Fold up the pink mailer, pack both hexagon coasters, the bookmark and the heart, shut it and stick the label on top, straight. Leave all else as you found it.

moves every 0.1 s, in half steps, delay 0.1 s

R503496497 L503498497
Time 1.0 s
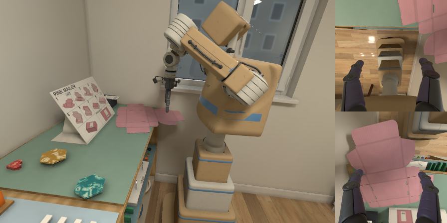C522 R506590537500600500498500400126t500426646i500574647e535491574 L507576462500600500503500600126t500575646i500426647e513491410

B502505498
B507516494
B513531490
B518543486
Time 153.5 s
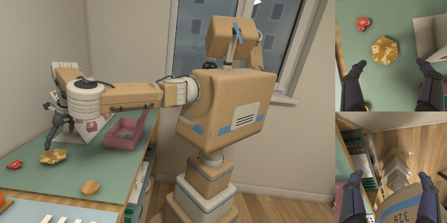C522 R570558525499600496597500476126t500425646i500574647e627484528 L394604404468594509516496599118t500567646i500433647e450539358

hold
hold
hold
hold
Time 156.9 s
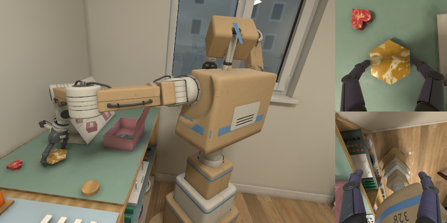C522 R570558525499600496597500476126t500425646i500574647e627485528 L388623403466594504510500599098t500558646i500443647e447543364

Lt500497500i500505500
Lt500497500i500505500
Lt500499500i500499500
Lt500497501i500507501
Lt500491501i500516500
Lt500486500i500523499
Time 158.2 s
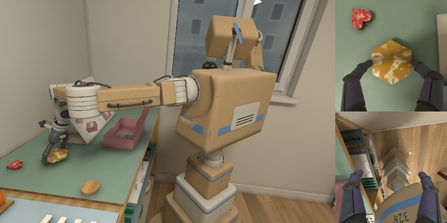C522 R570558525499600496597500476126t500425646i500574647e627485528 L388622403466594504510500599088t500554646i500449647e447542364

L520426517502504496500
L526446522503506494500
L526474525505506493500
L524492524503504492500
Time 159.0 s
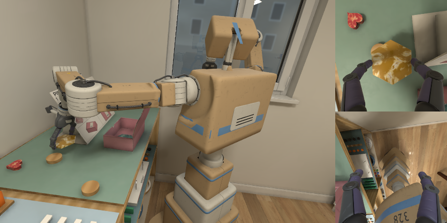C522 R570558525499600496597500476126t500425646i500574647e627484528 L395608411472596509516495599088t500554646i500449647e447541364

L531490526503504494500e497498506
Re497500503 L533492524503504492500e497482508
Re497504503 L533490524503504492500e495482510
L536488527503506492500e497484511
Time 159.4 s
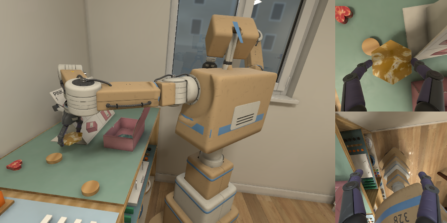C522 R570558525499600496597500476126t500425646i500574647e627484529 L401608416477597513519492598088t500554646i500449647e446540365

L548484532503508489500e497480514
L567480544502510485500e493472520
L584480553499510482500e490462531
L592476557497508481500
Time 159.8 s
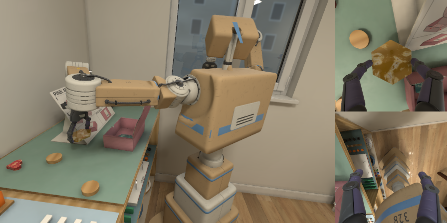C522 R570558525499600496597500476126t500425646i500574647e627484529 L410606424485598516523488597088t500554646i500449647e445536368

L595472557494504484500
L596472558489500491500
L592474562486496499500
L591478574487490509500e495426610
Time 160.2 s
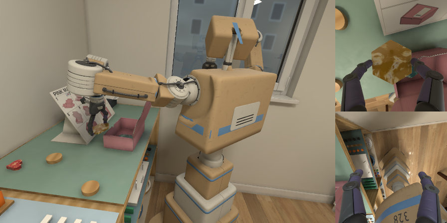C522 R570558525499600496597500476126t500425646i500574647e627485529 L428602435494599511525490596088t500554646i500449647e443527377

L589486576491486514500e509420622
L593496564495486515500e517434617
L589502544499486511500e518460597
L560504521e512482557
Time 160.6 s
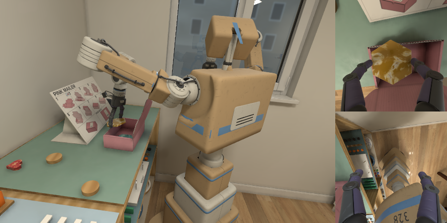C522 R570559526499600496597500476126t500425646i500574647e627485528 L445599449485599502517500599088t500554646i500449647e443513399

hold
hold
hold
hold
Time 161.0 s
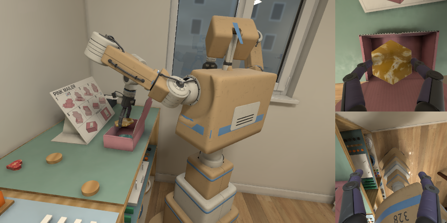C522 R570558525499600496597500476126t500425646i500574647e627485528 L452600452482598502513500599088t500554646i500449647e445510406

L507530499
L510562496500498500500
L507582496
L504576499
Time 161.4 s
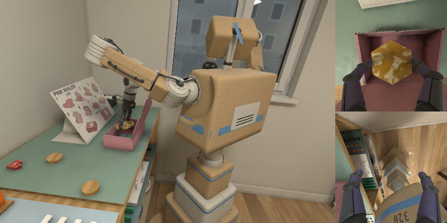C522 R570558525499600496597500476126t500425646i500574647e627485528 L452604452483598502513500599088t500554646i500449647e443514409

L501560499
L503542497
L503530497
L501526499
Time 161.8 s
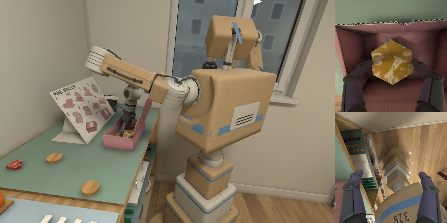C522 R570558525499600496597500476126t500425646i500574647e627485528 L453620452483598502512501599088t500554646i500449647e441522413

L501514499
hold
hold
hold
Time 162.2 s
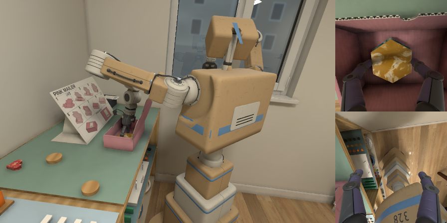C522 R570558525499600496597500476126t500425646i500574647e627485528 L453623452483598502513500599088t500554646i500449647e441525414

hold
hold
L501498499
hold
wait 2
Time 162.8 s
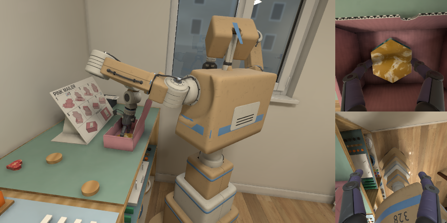C522 R570558525499600496597500476126t500425646i500574647e627485528 L453624452483598502513500599088t500554646i500449647e440525414

Lt500492500i500512500
Lt500499500i500500501
Lt500502500i500498500
Lt500504500i500496500
Lt500510500i500490500
Lt500510500i500489500
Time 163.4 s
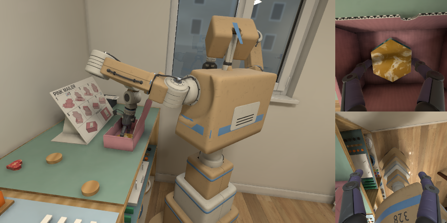C522 R570558525499600496597500476126t500425646i500574647e627485528 L453624452483598502513500599095t500557646i500446647e440525414

Lt500506500
Li500497499
Lt500499500
hold
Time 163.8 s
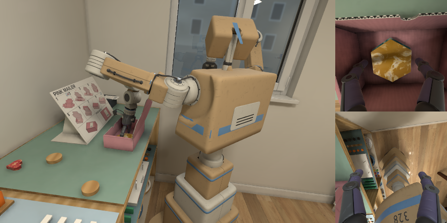C522 R570558525499600496597500476126t500425646i500574647e627485528 L453623452483598502513500599112t500565646i500436647e440525414

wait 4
L501486499
L501468499e505476493
L503442500e509460489
L503420500e512450481
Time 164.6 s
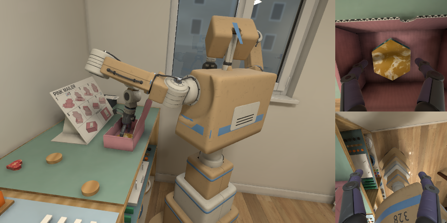C522 R570558525499600496597500476126t500425646i500574647e627485528 L453621452483598502513500599111t500564646i500436646e441523413

L503406500e514446474
L503402497e518446473
L503418497
L501458499
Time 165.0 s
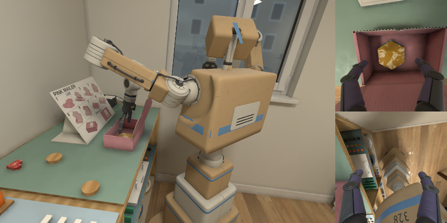C522 R570558525499600496597500476126t500425646i500574647e627485529 L453606452483598503513499599111t500564646i500436646e444512407

hold
hold
hold
L520502457491494478500t500488500i500513500
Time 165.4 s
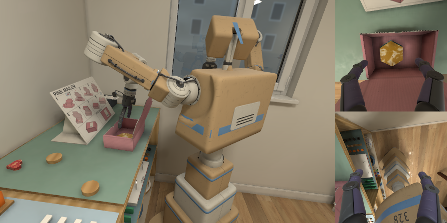C522 R570558525499600496597500476126t500425646i500574647e627485529 L453599452483598502513500599111t500564646i500436646e445509406

L535506419486484455500
L524508416494472443500t500490500i500512500
L494508443504464445500t500495500
L449516468510456458500t500497500i500506500
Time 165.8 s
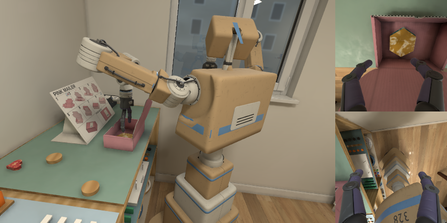C522 R570558525499600496597500476126t500425646i500574647e627485529 L458600440507600497503503600088t500553646i500448646e442516392

L413522482514452477500t500496500i500505500
L395528480512454495500t500504500i500503500
L394532472505460506500t500498500i500510500
L394532464499464514500t500497500i500501500
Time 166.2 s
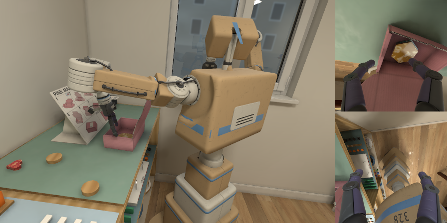C522 R570558525499600496597500476126t500425646i500574647e627485529 L443604435526596512472496596080t500550646i500454646e442529377

L394530455496468520500t500494500e503508489
L399528446493472522500e502512490
L405526440490474522500
L410524434486476523500
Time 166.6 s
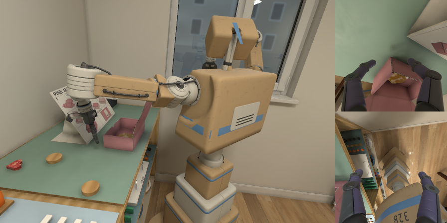C522 R570558525499600496597500476126t500425646i500574647e627485529 L424611428516597516453493588074t500547646i500456646e443532373

L410520431483480526500
L411514427479482527500
L413508425477486529500
L414500424474490531500
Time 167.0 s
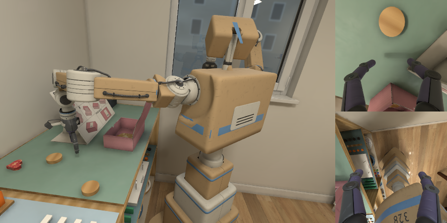C522 R570558525499600496597500476126t500425646i500574647e627485529 L403617412498600506439494579074t500546646i500455646e443534373

L414494427472494534500e494506514
L411484435467498535500e492506524
L406474448463506539500e490504531
L402462481461518544500e488496543
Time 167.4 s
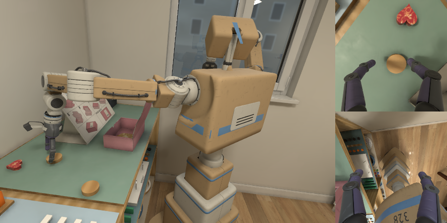C522 R570558525499600496597500476126t500425646i500574647e627485529 L387617397481598490436495577074t500546646i500455646e442535376

L408456508463526545500e485496546
L441466519476518530500e490498536
L475482512489508515500e495502518
L497492506497504506500
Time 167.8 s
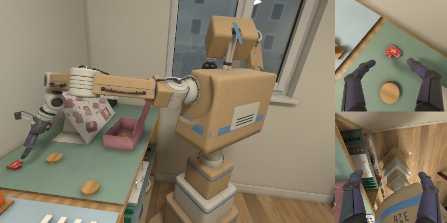C522 R570558525499600496597500476126t500425646i500574647e627485529 L367610393453583471447500585074t500546646i500455646e440535383

hold
hold
hold
hold
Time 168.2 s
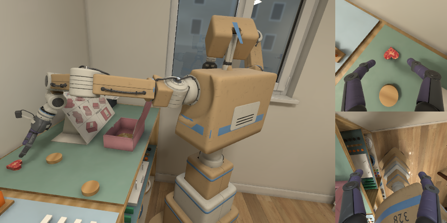C522 R570558525499600496597500476126t500425646i500574647e627485529 L366610393451582470448500586074t500546646i500455646e440535383

hold
L504494502
hold
hold
L503496500
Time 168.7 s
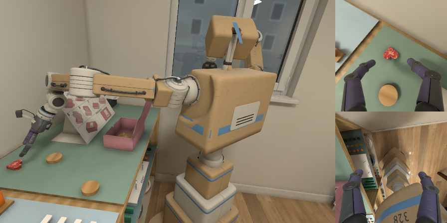C522 R570558525499600496597500476126t500425646i500574647e627485529 L366609394451582470448500586074t500546646i500455646e440535383

hold
L496508496
L485528487
L478542482
L480542483
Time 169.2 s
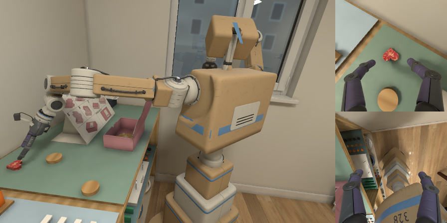C522 R570558525499600496597500476126t500425646i500574647e627485529 L363614392451582470448500585074t500546646i500455646e439536384

Re496502501 L486536488e495528518
L492530491e499530511
L493528493
L495528494
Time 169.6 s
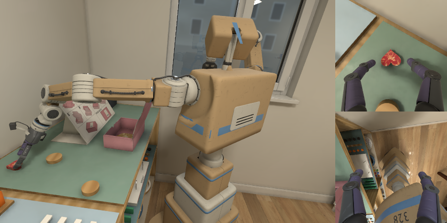C522 R570558525499600496597500476126t500425646i500574647e627485529 L360621390451582470448500585074t500546646i500455646e438541388

L497522497
L500508497
hold
hold
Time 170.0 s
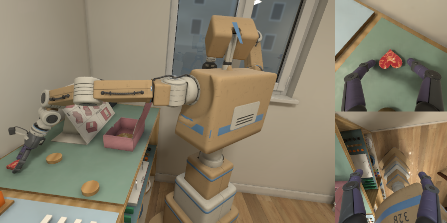C522 R570558525499600496597500476126t500425646i500574647e627485529 L359626390451582470448500586074t500546646i500455646e438544390

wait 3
L504496499
hold
hold
L504496499
hold
Lt500498499i500505500
hold
Lt500497500i500505500
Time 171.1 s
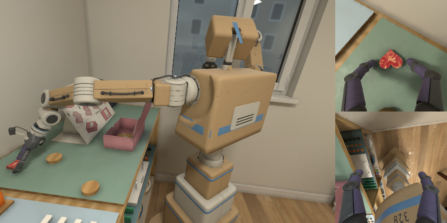C522 R570558525499600496597500476126t500425646i500574647e627485529 L359626389451582470448500586071t500545646i500457646e438544389

Lt500495500i500505500
Li500505500
Lt500495500i500505500
Lt500495500i500505500
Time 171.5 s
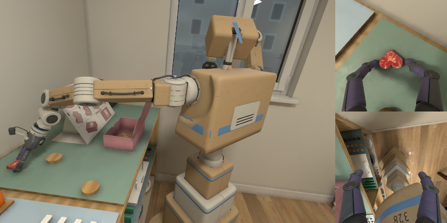C522 R570558525499600496597500476126t500425646i500574647e627485529 L359626389451582470448500586062t500540646i500462646e438544389

Lt500495500i500505500
Lt500495500i500505500
Lt500495500i500505500
Lt500499500i500503500
Lt500495499i500509498
Lt500490498i500516496
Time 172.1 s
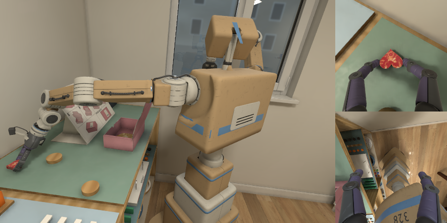C522 R570558525499600496597500476126t500425646i500574647e627485529 L359626389451582470448500586051t500534646i500467647e438544389

Lt500489498i500517496
Lt500488497i500517496
hold
hold
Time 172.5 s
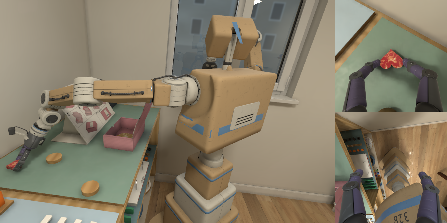C522 R570558525499600496597500476126t500425646i500574647e627485529 L359626389451582470448500586049t500534646i500469646e438544389

L504472499t500488498
L506450500
L520430507503502494500
L538432514506506486500
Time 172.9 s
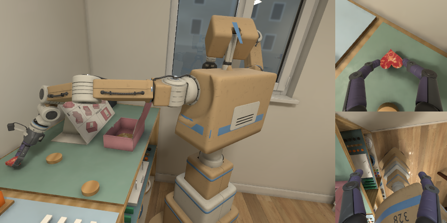C522 R570558525499600496597500476126t500425646i500574647e627485529 L360620390451582471448500586048t500533646i500468646e438542387

L567454529511510474500
L589482541516516464500
L598494554519522461500
L599492561520526463500
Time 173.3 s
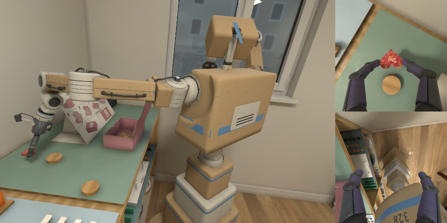C522 R570558525499600496597500476126t500425646i500574647e627485529 L373613397465592483457500590048t500533646i500468646e440537381

L596488564519528467500
L596484570520532471500
L592480571520536474500
L590474572521540478500
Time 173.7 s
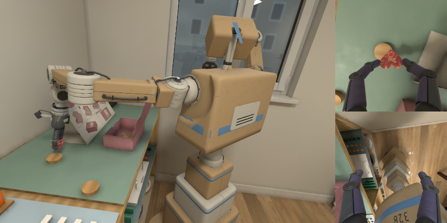C522 R570558525499600496597500476126t500425646i500574647e627485529 L390611409481598499473496596048t500533646i500468646e442536376

L587470575519544482500
L587468578520548487500
L586468576519550491500
L584468575519552494500
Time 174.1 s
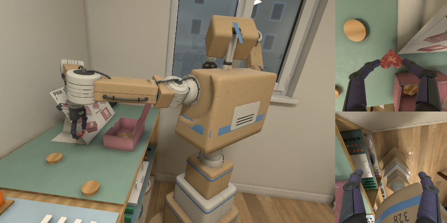C522 R570558525499600496597500476126t500425646i500574647e627485529 L409606427495598517506483598048t500533646i500468646e443535373

L586468576518556499500e501486507
L587468578518560505500
L590470578517564509500
L590476575515564511500
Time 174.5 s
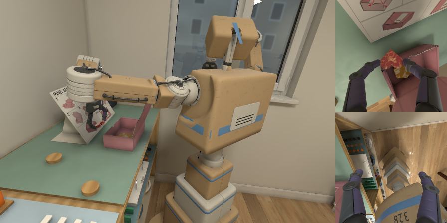C522 R570558525499600496597500476126t500425646i500574647e627485529 L423600441501596528539474588048t500533646i500468646e443533373

L593482575512568516500
L591490574510568520500
L586500571507568526500
L580510567504566529500e490470572
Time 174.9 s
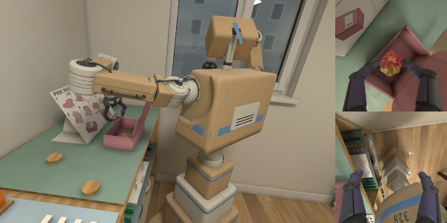C522 R570558525499600496597500476126t500425646i500574647e627485529 L443597458504594534580477555048t500533646i500468646e441529380

L571518566501564534500
L557522559500558535500
L536516540500538524500
L516506515501516510500
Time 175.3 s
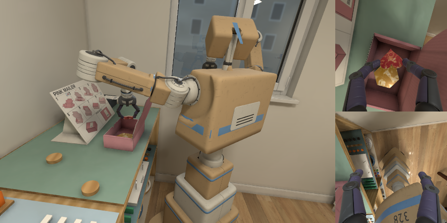C522 R570558525499600496597500476126t500425646i500574647e627485529 L453601470497594533598496520048t500533646i500468646e439524397

hold
hold
hold
hold
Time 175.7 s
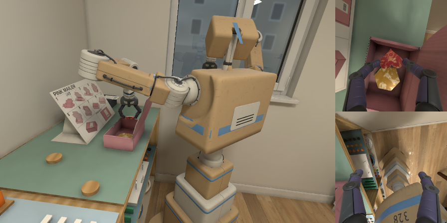C522 R570558525499600496597500476126t500425646i500574647e627485529 L455602472495594534599500513048t500533646i500468646e440523400

hold
L501498499
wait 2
L501496499
hold
L500514500
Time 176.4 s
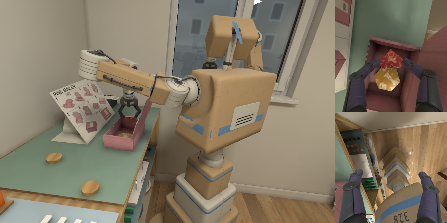C522 R570558525499600496597500476126t500425646i500574647e627485529 L455602472495594534599500513048t500533646i500468646e439523400

L501546501500498500500
L501570501
L503578500
L501568499501500501500
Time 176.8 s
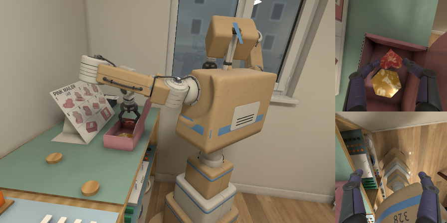C522 R570558525499600496597500476126t500425646i500574647e627485529 L455612473495594533599500514048t500533646i500468646e439528402

L503552497e497524508
L503534497
L501528499
L501520499
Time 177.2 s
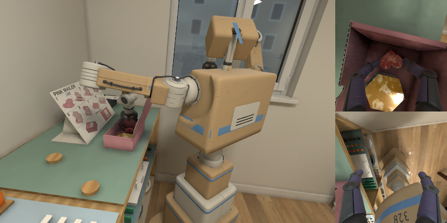C522 R570558525499600496597500476126t500425646i500574647e627485529 L455623472495594533599500514048t500533646i500468646e438533404

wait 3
Lt500491498i500513498
Lt500497500i500504500
Lt500501500i500499500
Lt500503500i500497500
Lt500505500i500495500
